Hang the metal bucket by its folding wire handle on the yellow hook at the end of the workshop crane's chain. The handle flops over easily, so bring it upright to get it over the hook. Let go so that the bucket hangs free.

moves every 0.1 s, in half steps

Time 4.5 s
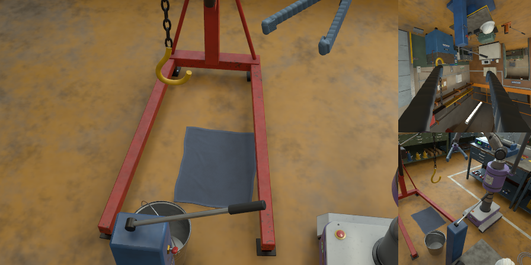C551 R570755551434511426572482433190e655646583

R500498500500500500475
R496504499
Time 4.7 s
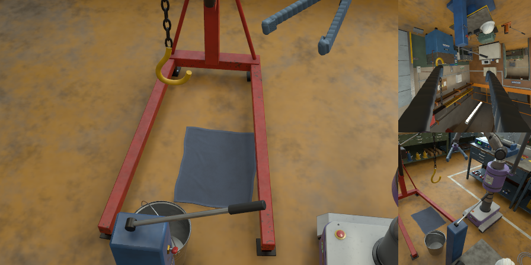C551 R570755551434511426572482433179e655646583

R493514495500500500460
R486524493502500501471
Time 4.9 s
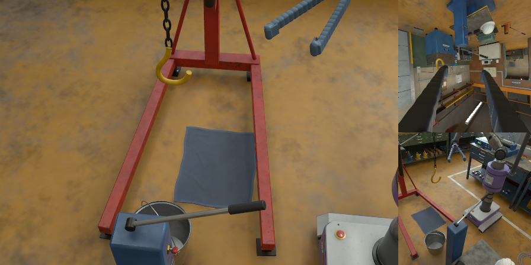C551 R569758550434511426572483433143e654647584

R479534492502500501460
R470548489504500501468
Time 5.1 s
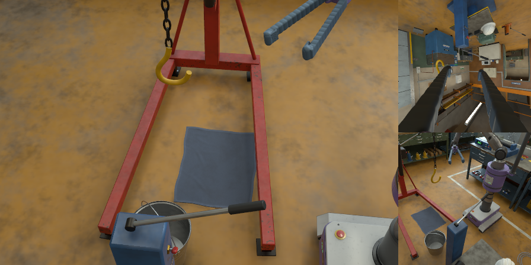C551 R566762549434511426573483433109e651649585

R460566487507500503460
R452578484515500506471
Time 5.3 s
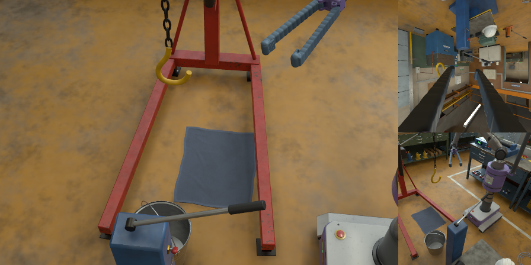C551 R561770547435513425573487433078e647654588

R449586483521500508480
R447586482524500509500
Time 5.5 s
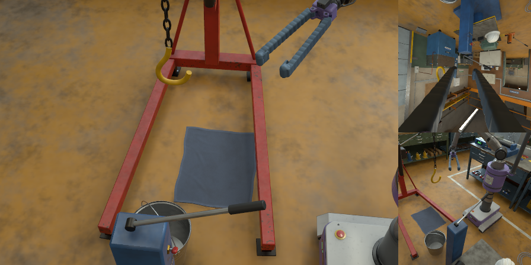C551 R555780545435516426574495433070e641660589

R449586481530498511500
R449584483534498513500
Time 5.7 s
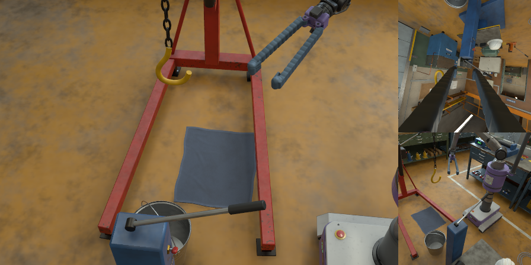C551 R549790543435521427575506435070e635664589

R451582484534498513500
R451584484534496513500
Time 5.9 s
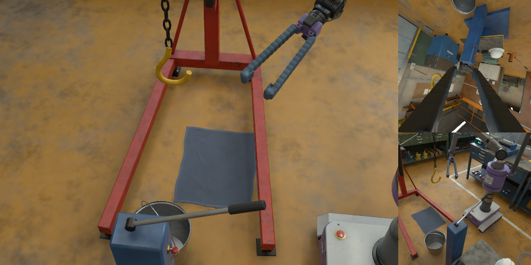C551 R544800542435526429576518437070e630668589

R450584485536496513500
R449584483536494511500
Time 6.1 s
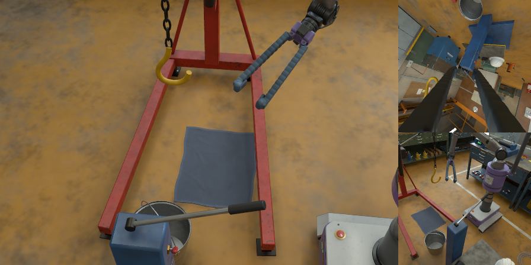C551 R538810540435531430576530443070e624671588

R451582484534494511500
R450584485534492511500
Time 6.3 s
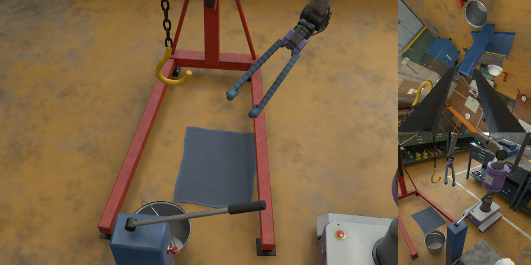C551 R534817538436535432576538448070e618675586

R450584485534492511500
R449584483534492511500
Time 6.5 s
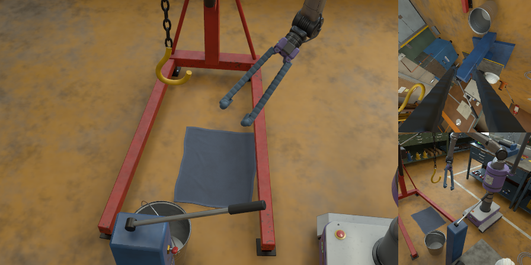C551 R527829536437542434576550459070e612678584

R448584485534490511500
R450582485535488509500
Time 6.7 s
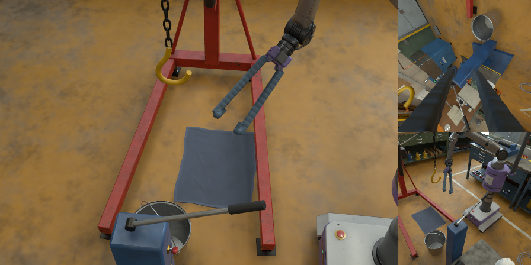C551 R521839534439547436576557469070e605683581

R450582485535488509500
R448582485533488510500
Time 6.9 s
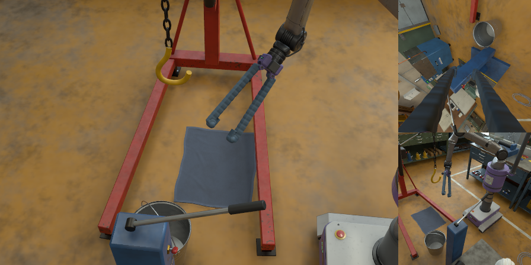C551 R517846533440551438575562478070e599686577

R448586485533488510500
R448584485533486508500
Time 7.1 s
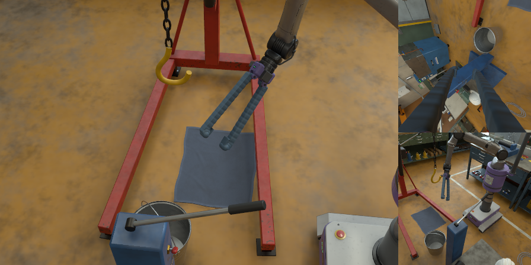C551 R510858531442557442573568493070e593692574

R449582483533486508500
R451584484531484508500
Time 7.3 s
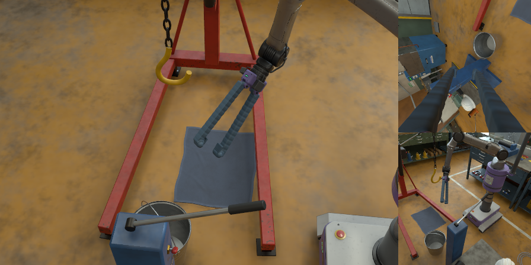C551 R504868529444562445571570506070e587696569

R448584485531484508500
R448584485531484508500
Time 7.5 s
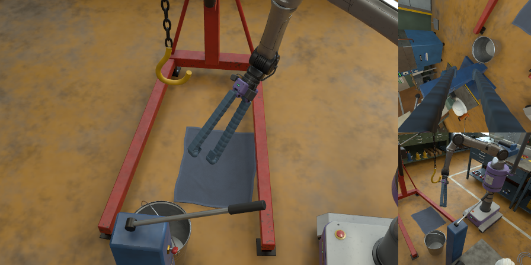C551 R499875528446565446569571516070e581702565

R448584485531482508500
R449584483532482506500
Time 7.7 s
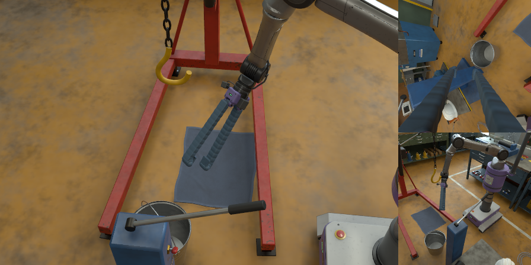C551 R492888526449570450564569533070e575708560

R449586481530482505500
R448584480526482505500
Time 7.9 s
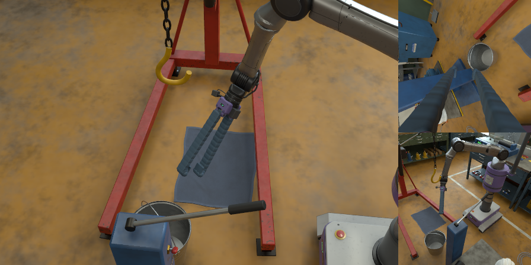C551 R488895524451574453561567542070e570714554

R446584480524484505500
R446586480519488505500
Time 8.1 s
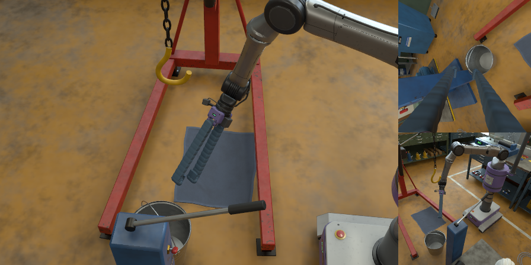C551 R481908521454577456556563554070e566722549

R447586476514492503500
R449584477509496504500
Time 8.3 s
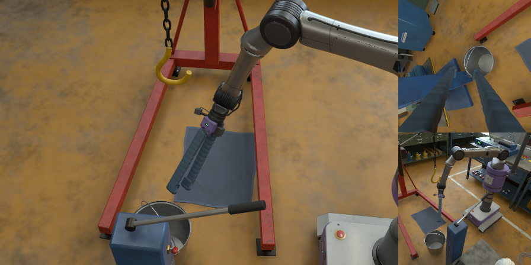C551 R475918519456579458554561558070e562732544

R452576475
R460562476503502503500
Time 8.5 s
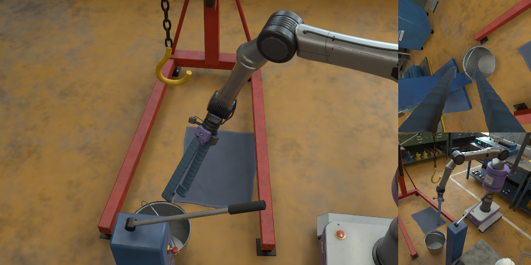C551 R470926516456579458553561559070e561742540

R468548482
R476534485
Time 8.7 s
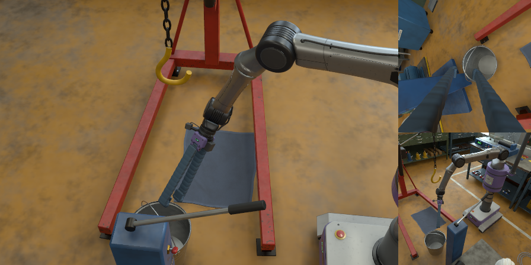C551 R468930514456580458553560560070e560749538

R483524489
R492512493
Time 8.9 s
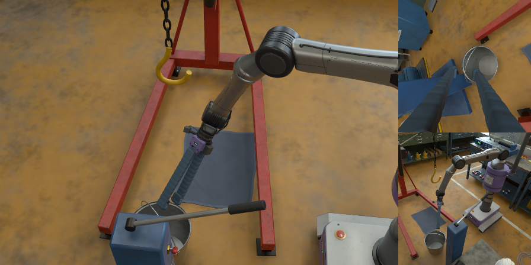C551 R465934513455579459553561559070e559753536

R497502497
hold
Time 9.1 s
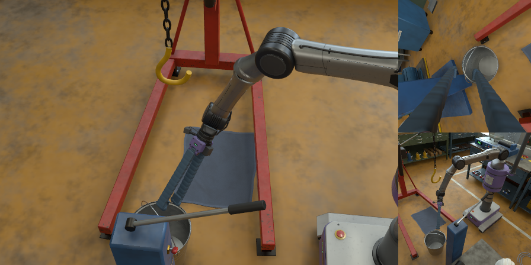C551 R465934513455579459553561559070e559754536

hold
hold
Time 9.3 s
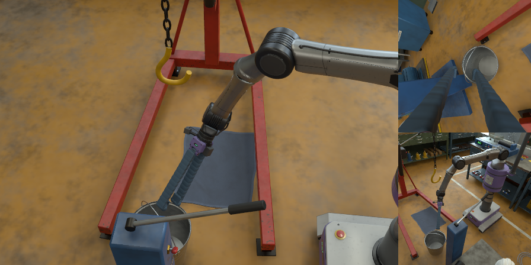C551 R465935513455579459553561559070e559754536

hold
R500492500
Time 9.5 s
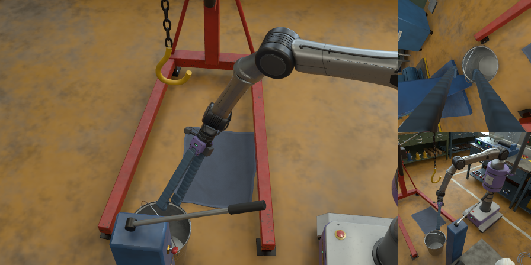C551 R465934513455579459553561559070e559754536

R500490500
hold
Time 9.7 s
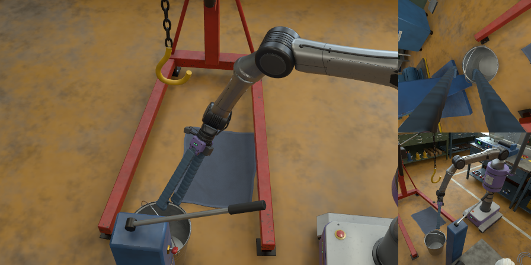C551 R465934513454579459553561559070e559753536

hold
hold
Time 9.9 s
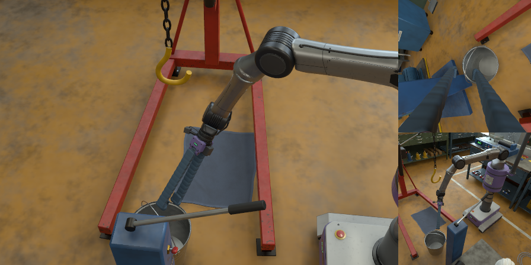C551 R465934513455579459553561559070e559753536

R499502497
R494510493
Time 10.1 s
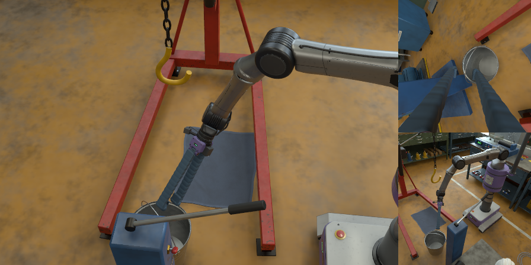C551 R465935512455579459553561559070e559754535

R490522488
R489532483502500501500
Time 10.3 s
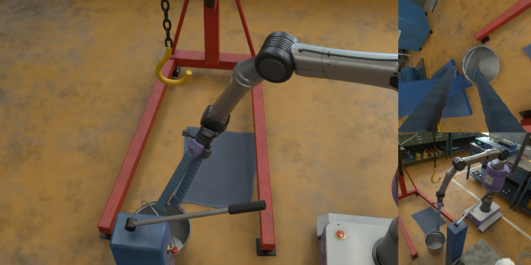C551 R463938511455579459553561559070e559757534

R486544480
R483550477
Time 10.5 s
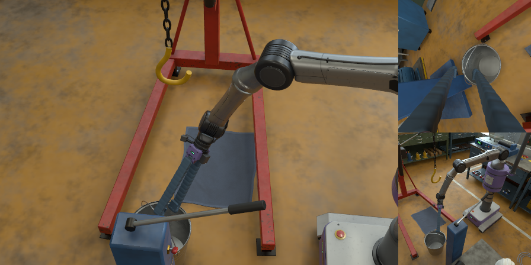C551 R462942509455580459553560560070e559763532

R481550476
R479542477
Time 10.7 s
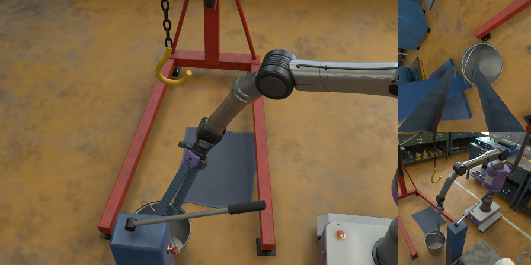C551 R460949506455580459553560560070e560770529

R479534481
R480528486
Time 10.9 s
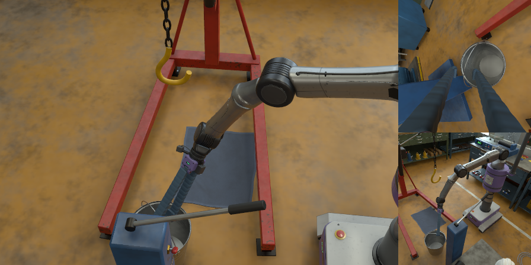C551 R458952504455580459553560560070e560776526

R485520490
R492512493
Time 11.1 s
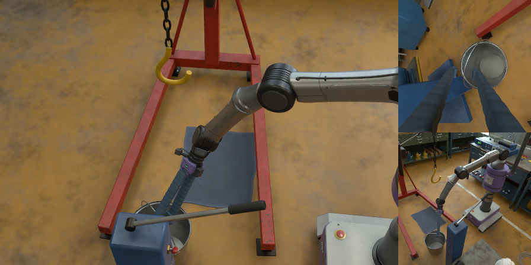C551 R456955503455580459553560560070e561781525

R495502496
hold
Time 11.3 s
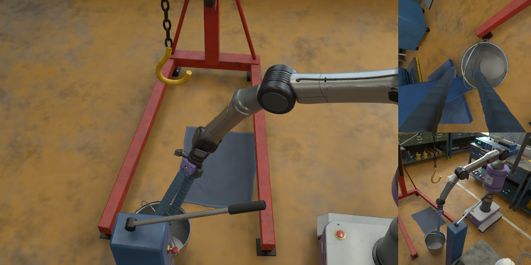C551 R456956502455580460553560560070e561782524

hold
R500496500500502500460
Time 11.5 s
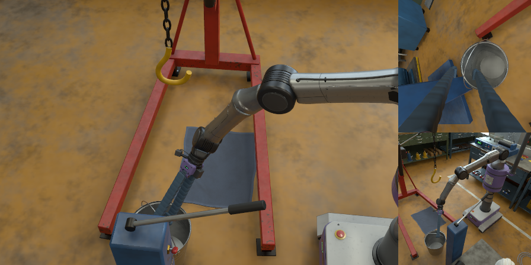C551 R456956502455579460553560560070e561782524

R500496500500502500460
R500496500500500500460
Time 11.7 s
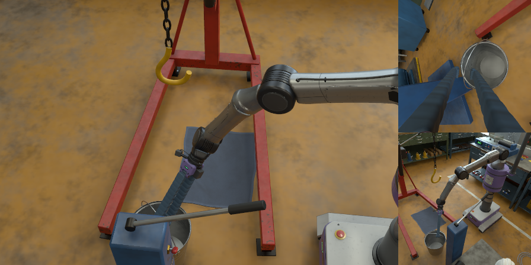C551 R456956502454580460553560559035e561781524

R502496501500500500460
R502496501500500500471
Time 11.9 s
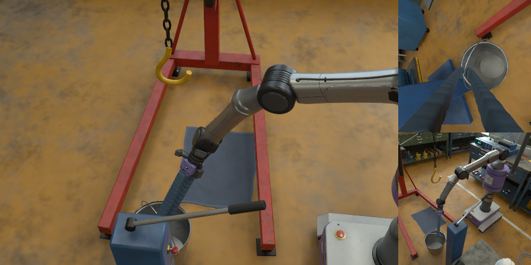C551 R456956502455580460553560559012e561782524

hold
hold
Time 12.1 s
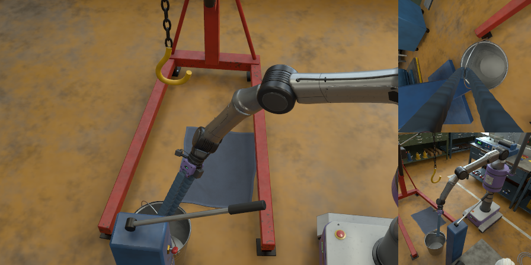C551 R456956502455580460554560559000e561782524

hold
hold
